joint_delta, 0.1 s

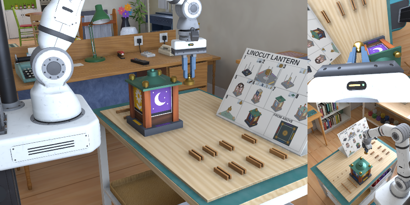R joints 0 18 116 -1 45 100, 513 -2 1054, 1 -1 -100, -99 16 -1, 14. Torso joints 572. Base. Camera -30 -1060 1368, 34 88 -33, 93 -37 -3

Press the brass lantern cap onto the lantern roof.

R436437527504539561493
